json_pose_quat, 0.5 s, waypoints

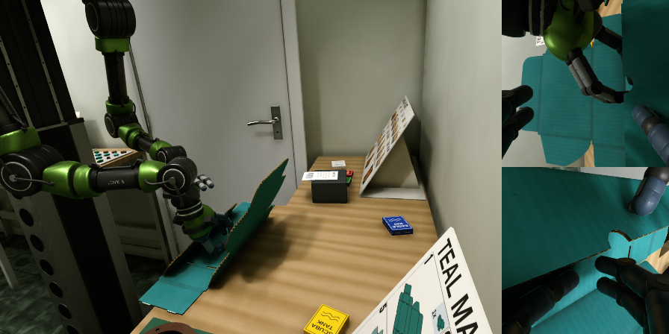R 499 7 824, 14 63 -76, -6 77 63, 15, tips 0 -14 144, 12 18 147, -12 18 147. L 437 49 902, 86 -49 -15, -14 8 -99, 97, tips 0 56 146, 12 -58 147, -12 -58 147. Base. Camera 895 -592 1247, -41 86 -31, 91 39 -13
{"right": {"position": [0.499, 0.007, 0.824], "rotation": [0.078, -0.006, 0.939, 0.336], "gripper": 0.015, "thumb": [0.000, -0.014, 0.144], "index": [0.012, 0.018, 0.147], "middle": [-0.012, 0.018, 0.147]}, "left": {"position": [0.437, 0.049, 0.902], "rotation": [0.324, -0.380, 0.658, -0.564], "gripper": 0.097, "thumb": [0.000, 0.056, 0.146], "index": [0.012, -0.058, 0.147], "middle": [-0.012, -0.058, 0.147]}, "base": [0.000, 0.000, 0.000]}

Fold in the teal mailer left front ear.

{"right": {"position": [0.495, 0.006, 0.811], "rotation": [0.068, -0.003, 0.939, 0.336], "gripper": 0.053, "thumb": [0.000, -0.052, 0.149]}, "left": {"position": [0.375, 0.051, 0.904], "rotation": [0.327, -0.378, 0.656, -0.566], "gripper": 0.101, "thumb": [0.000, 0.060, 0.146]}, "base": [0.000, -0.001, 0.000]}
